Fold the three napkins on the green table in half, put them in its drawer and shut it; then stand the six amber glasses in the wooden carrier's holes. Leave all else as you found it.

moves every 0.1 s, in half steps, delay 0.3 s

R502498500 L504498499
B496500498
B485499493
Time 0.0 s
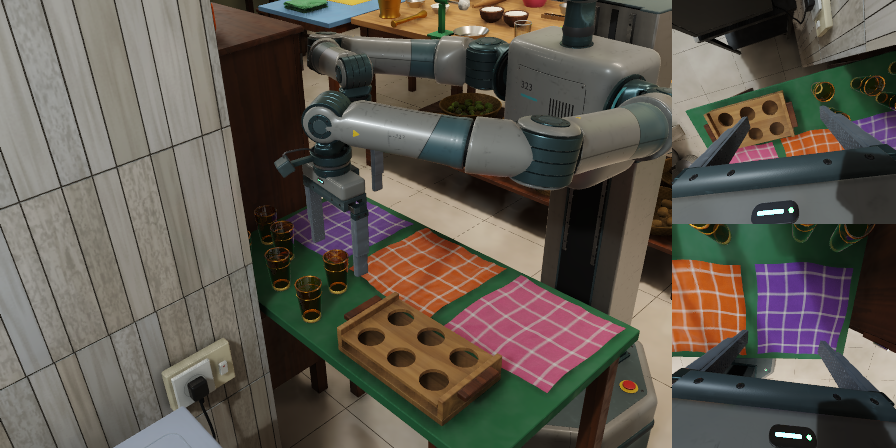C532 R502691610500600500445500583128e485636692 L490672501500600500444500583128e573616482

B469497487
B455496481
B446496477
B441496474
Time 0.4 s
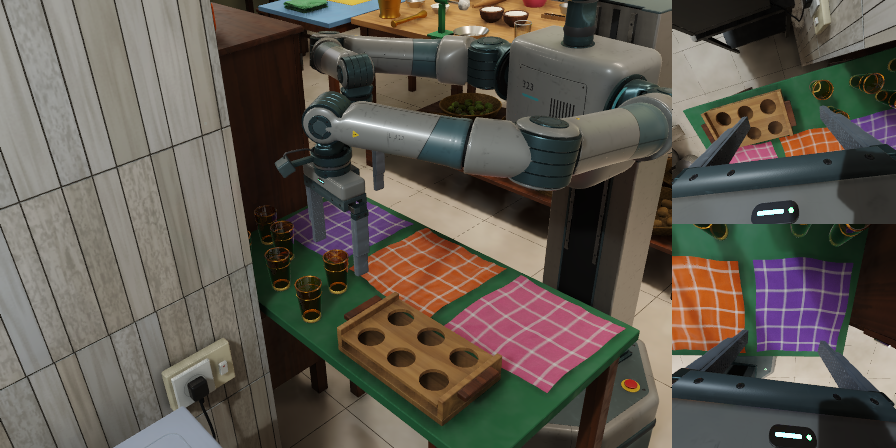C532 R506691615501600501446500584128e491636698 L492673506501600501446500584128e575616487

B440496474
B444496476
B453497479
B465497484
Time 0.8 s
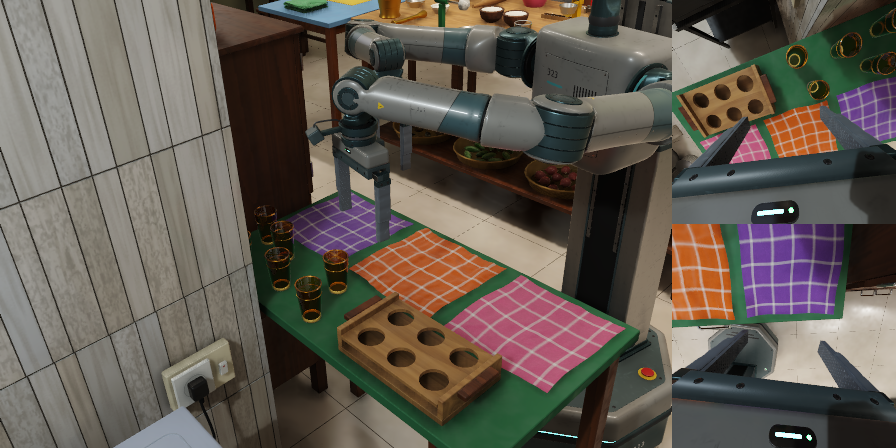C532 R527691640500600500453500588128e517636723 L505672533500600500452500588128e586616506

B479498490
hold
hold
hold
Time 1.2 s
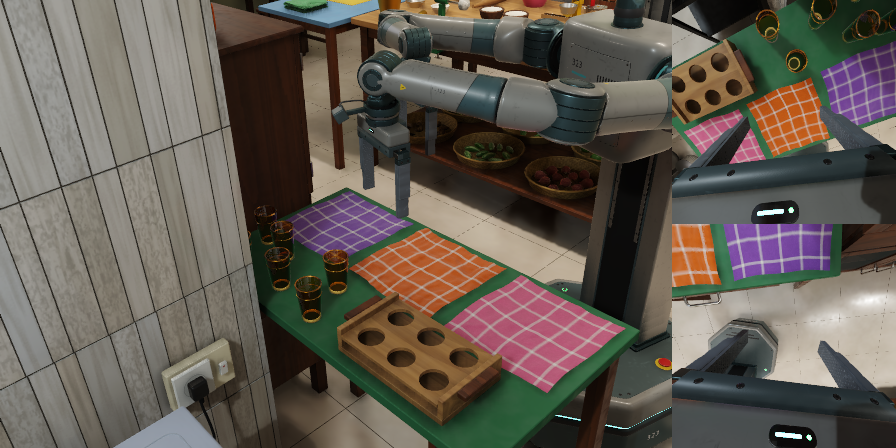C532 R541691655500600500457500590128e535636738 L515672549500600500457500590128e593616519

hold
hold
hold
hold
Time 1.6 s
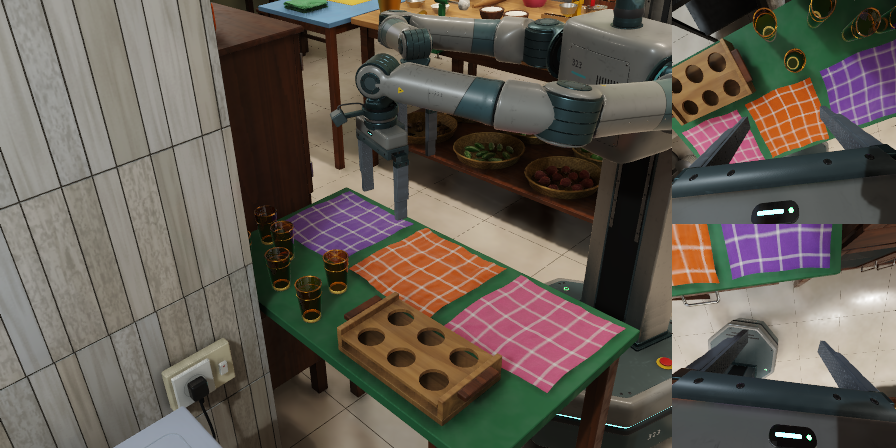C532 R540691655500600500457500590128e535636738 L513672548501600500457500590128e593616519

hold
hold
hold
hold
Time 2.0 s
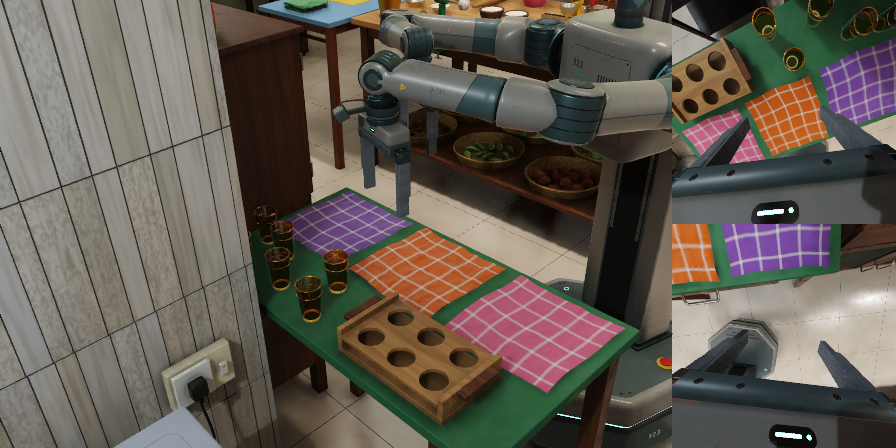C532 R540691655500600500457500590128e535636738 L514672549500600500457500590128e593616519

R500498484500506500497 L512498497500506500497
R493498465500512500492 L521498493500512500492
R488498437500520500500 L535500490500520500500
R483500415500528500493 L545502486500528500493
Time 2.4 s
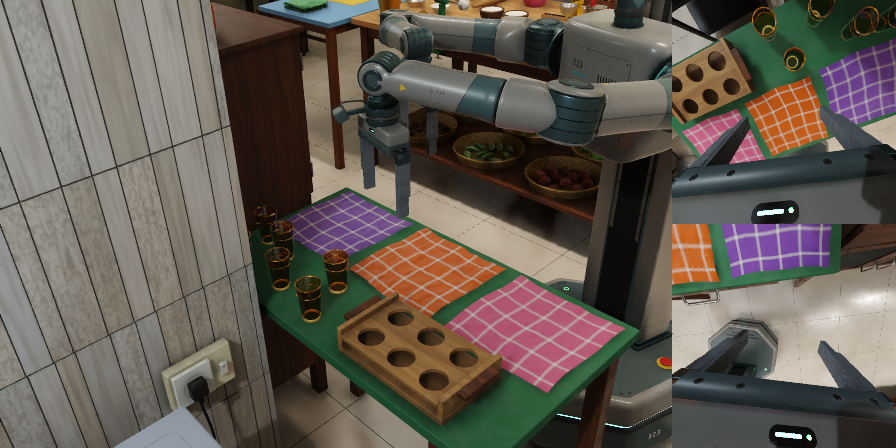C532 R541691655500600500457500590125e535636738 L514672549500600500457500590125e593616519

R479500400500534500500 L554506483500534500500
R476502390500538502493 L560508482500538500493
R476502388500542502500 L562512482502542500500
R476504388500542502493e468496389 L560514482502542500493
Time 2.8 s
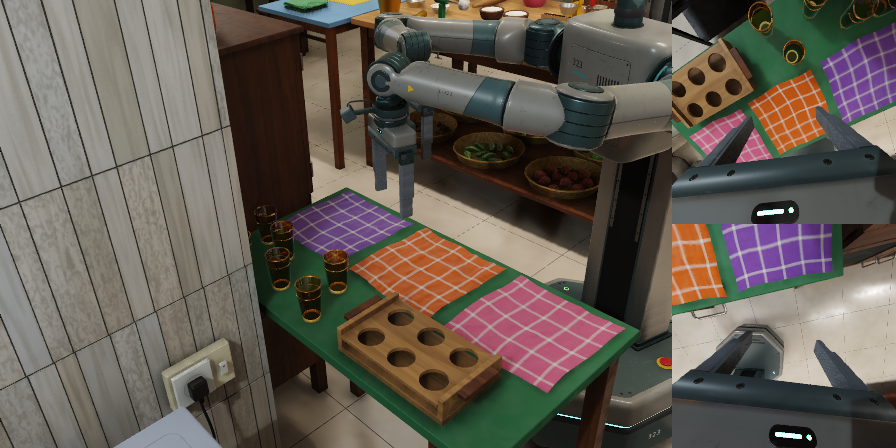C532 R538691643501600500470500595113e530636727 L520673547500600499470501595113e597616513

R478506390500544500500 L559518485502544500500
R476506394498544500493 L557520485500544500493
R477508400498544502500 L555524487500544500500e532516464
R478510406498544502493 L551526488500544500493e532516466
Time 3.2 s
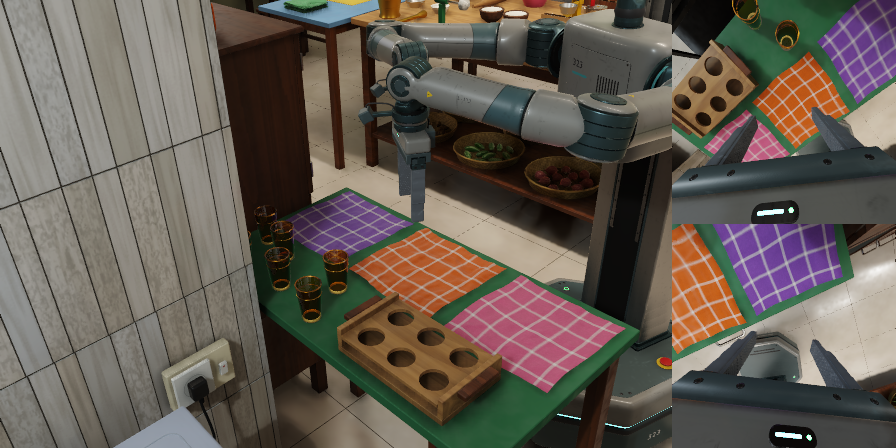C532 R533692626501600501492499600099e524636709 L529675544500600500492500600099e604619504

R480510410498542502500 L549530488500542498500
R481512414498542502493 L547534488500542498493
R482514420500542502500 L543536490500542498500
R482516426500544502493 L539538493500544500493
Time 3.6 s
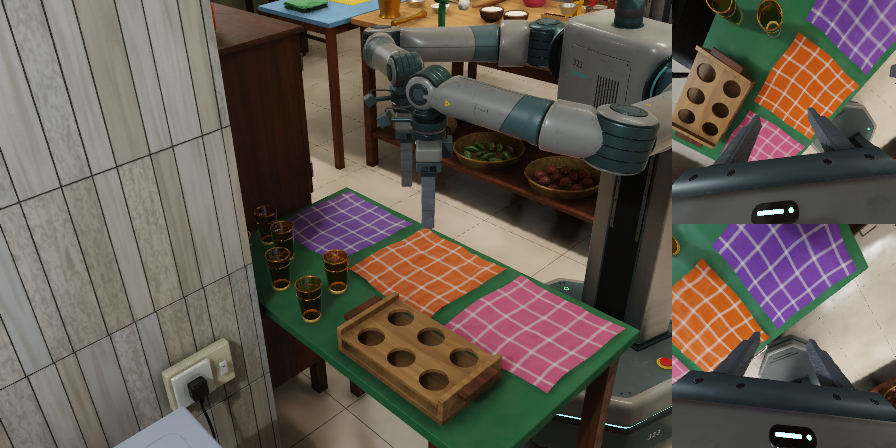C532 R530694611501600500516500599085e522636694 L537679542500600500516500599085e610621498

R483518430500544500500 L537540493500544500500
R484518436498544500493 L536544495500544500493
R484520440498544500500 L532546496500544500500
R483522444498544502493 L528548498500544500493
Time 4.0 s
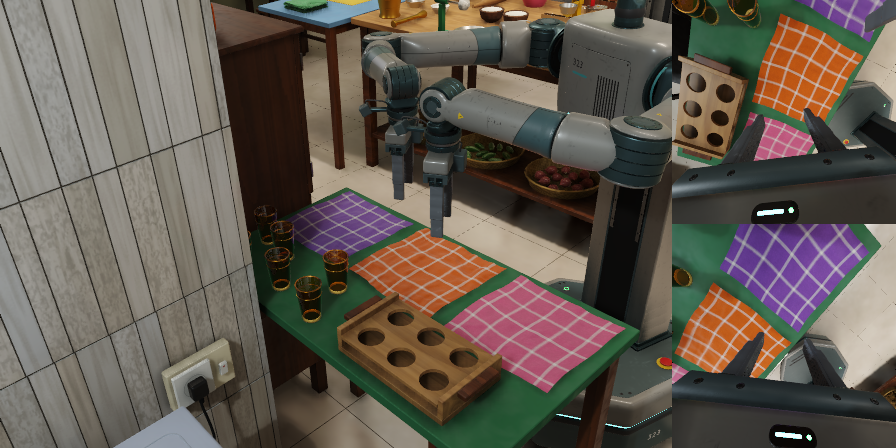C532 R526697597501600501542499591064e521637682 L543686540500600500542500591064e614625494

R486524449498544502500 L526550501500544500500
R486526453498542502495 L524554501500542500495
R487530459500540502500 L521558503500540500500e507532493
R487538463500536500500 L519568504500536500500e507536493
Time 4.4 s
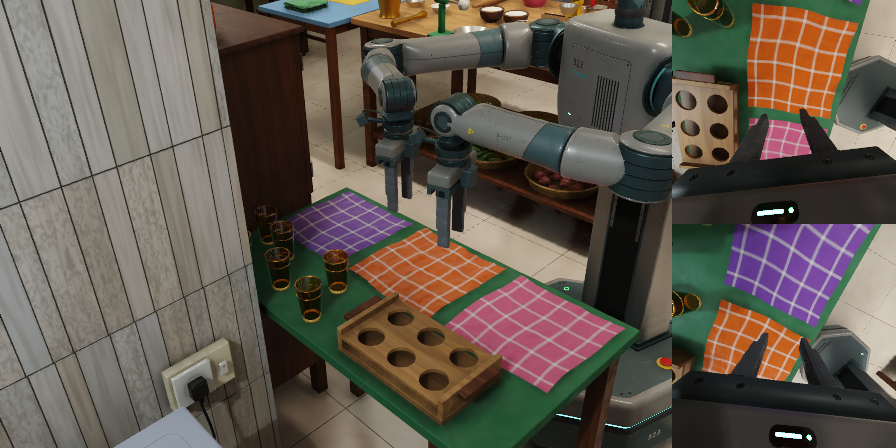C532 R523700588500600500562500578052e522639673 L548694540500600500562500578052e617630491

R488558469500524500500 L515582504500524500500e503542496
R491578473 L513598504
R491588479 L511602505
R494584485 L506594503500502500500
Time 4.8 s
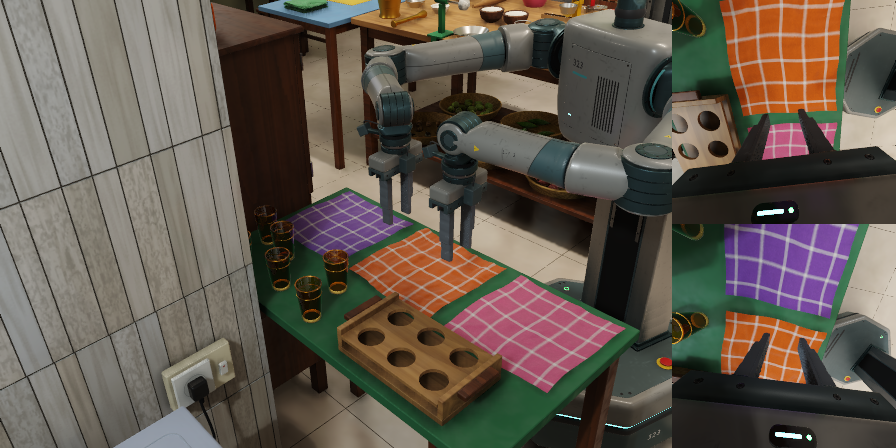C532 R521706582501600501575499567052e523642667 L550704540500600500574500567052e619635489

R495568491 L506574503
R499550496 L504554503
R500528498
L502514502
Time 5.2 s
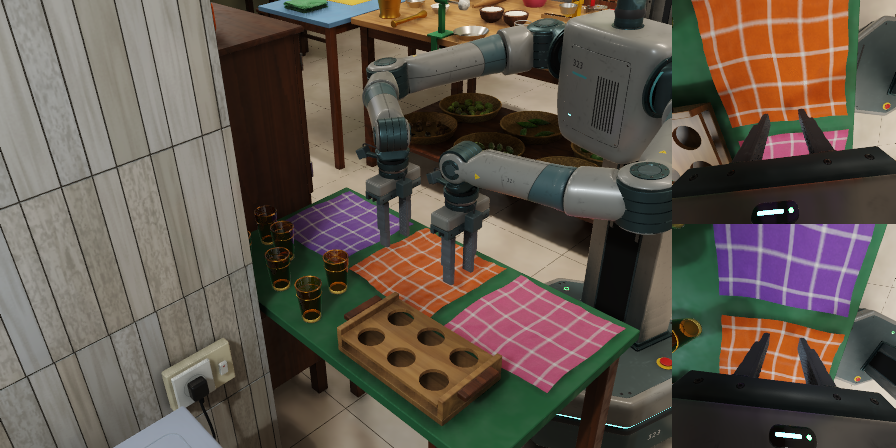C532 R520719579501600501576499565052e524650664 L551719540500600500576500565052e619644489

hold
hold
hold
hold
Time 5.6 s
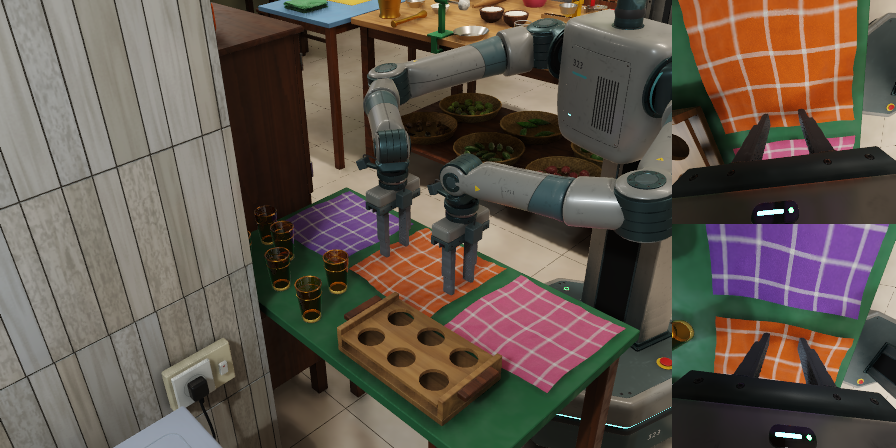C532 R520723579500600500576500565052e524652664 L552723540500600500576500565052e619646489

hold
hold
R502496504 L502496504
hold
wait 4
